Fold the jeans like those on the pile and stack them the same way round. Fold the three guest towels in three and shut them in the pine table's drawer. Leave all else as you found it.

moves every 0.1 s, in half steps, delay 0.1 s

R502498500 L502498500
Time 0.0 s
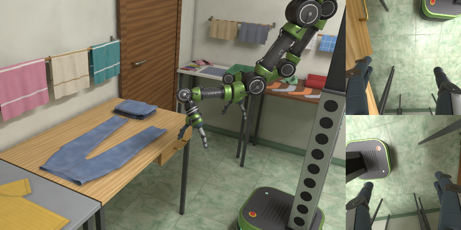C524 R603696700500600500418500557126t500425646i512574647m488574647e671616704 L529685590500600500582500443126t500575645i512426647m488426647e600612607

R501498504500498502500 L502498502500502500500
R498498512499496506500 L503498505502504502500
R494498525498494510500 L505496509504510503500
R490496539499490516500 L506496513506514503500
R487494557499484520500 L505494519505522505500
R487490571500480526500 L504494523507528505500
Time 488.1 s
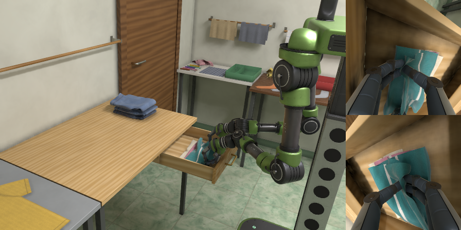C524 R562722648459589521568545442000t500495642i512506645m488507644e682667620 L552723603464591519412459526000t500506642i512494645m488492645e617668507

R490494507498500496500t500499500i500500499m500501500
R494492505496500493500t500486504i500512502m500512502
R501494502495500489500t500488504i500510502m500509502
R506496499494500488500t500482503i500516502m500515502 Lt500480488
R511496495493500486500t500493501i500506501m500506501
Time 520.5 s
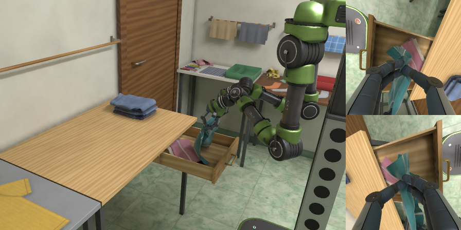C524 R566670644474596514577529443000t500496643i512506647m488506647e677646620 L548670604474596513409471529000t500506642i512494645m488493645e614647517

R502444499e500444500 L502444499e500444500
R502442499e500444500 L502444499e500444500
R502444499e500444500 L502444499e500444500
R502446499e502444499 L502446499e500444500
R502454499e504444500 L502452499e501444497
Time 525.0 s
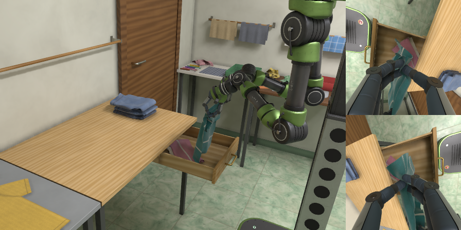C524 R567654644474595514577529443000t500496643i512506647m488506647e679627620 L549654604474596513409471529000t500506642i512494645m488493645e615628516

R538504494498502501500 L531502495
R543506496 L538504494500498500500
R549510495 L544506493
R550516497 L547512496
R547522496 L547520496
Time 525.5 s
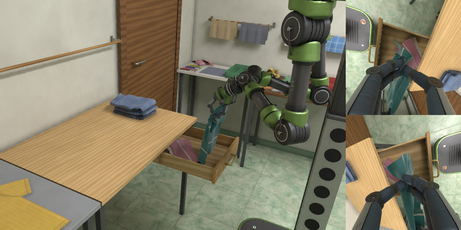C524 R575655643473595513576529443000t500496643i512506647m488506647e687625619 L556654603473596513409471528000t500506642i512494645m488493645e615628513

R539532498 L538532499
R525540501 L524540499
R506546504 L506546504
R492546506 L492546506
R479544511 L479544511
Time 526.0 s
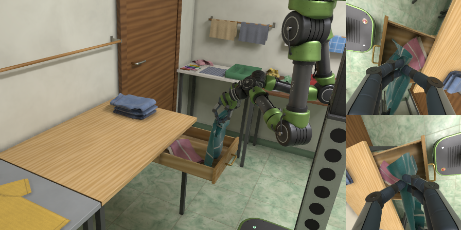C524 R581662643473595513576529443000t500496643i512506647m488506647e694623619 L561661603473596513409471528000t500506642i512494645m488493645e615627509

R470538516 L470540516
R466536517 L466536517
R464534518 L464534518
R464534518 L463534516
R464534518 L463534516
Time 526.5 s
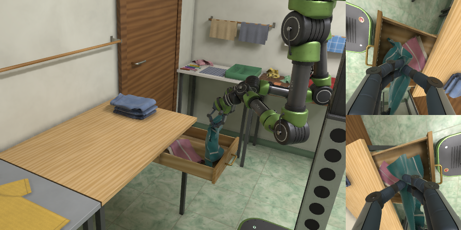C524 R575670647474596513576529442000t500496643i512506647m488506647e689625618 L555669607474596513408471528000t500506642i512494645m488493645e615628513

R464534518 L462534517
R463534519 L463532519
R463534519 L463532519
R463532519 L463532519
R463532519 L463532516
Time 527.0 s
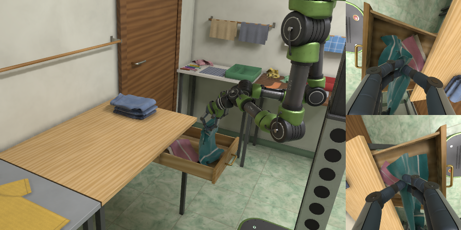C524 R567677651474596513577529443000t500496643i512506647m488506647e681627618 L547676611474596513408471528000t500506642i512494645m488493645e613628519

R463530519 L463532519
R463530519 L462532517
R463530516 L463530519
R462530517 L463530519
R463530519 L463530519
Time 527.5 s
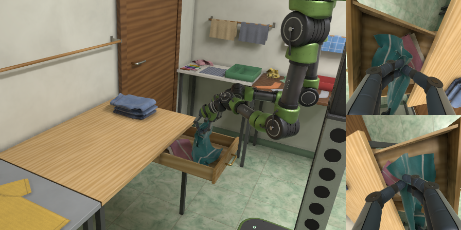C524 R559684654474596513577529443000t500496643i512506647m488506647e672628619 L540683614474596513408471528000t500506642i512494645m488493645e611628525

R461528520 L463530519
R463528519 L462528517
R464526518 L465524516
R468522516 L468520516
R473518514 L472518512
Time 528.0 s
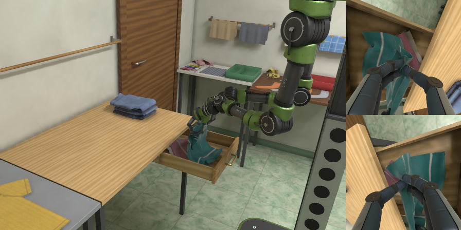C524 R551690658474596513577529443000t500496643i512506647m488506647e663629621 L532689618474596513408471528000t500506642i512494645m488493645e606628532

R478512509 L477514512
R485510506 L484510508
R489506505 L489506505
hold
hold
